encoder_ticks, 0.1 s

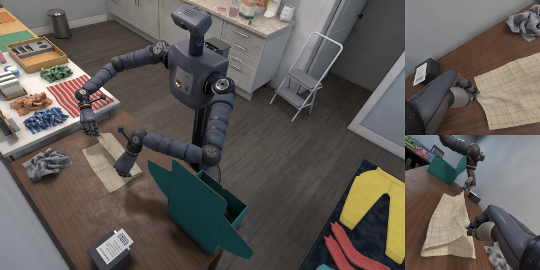R joints 41 54 -51 86 125 -50 -75, 549 -198 91, 15 44 -89, 29 84 46, 0, tips 15 44 125, 21 52 126, 5 47 126, -13 47 122, -28 49 110. L joints 64 35 -73 99 47 -77 71, 570 103 97, -15 -17 -97, -98 -11 17, 0, tips 15 -48 124, 25 -50 126, 3 -48 125, -13 -47 121, -27 -49 109. Torso joints 704. Base. Camera 868 768 1057, -55 -44 -71, -70 71 11
2513,2660,1465,3022,3471,1484,1196,0,15,44,125,21,52,126,5,47,126,-13,47,122,-28,49,110,2771,2445,1222,3175,2580,1167,2859,0,15,-48,124,25,-50,126,3,-48,125,-13,-47,121,-27,-49,109,704,0,0,2048

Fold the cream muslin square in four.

2546,2620,1452,2954,3448,1446,1189,0,18,70,114,20,35,119,5,41,122,-13,48,122,-27,49,109,2771,2415,1219,3114,2572,1182,2843,0,18,-68,114,20,-37,120,5,-42,122,-13,-47,121,-27,-49,109,704,0,0,2048
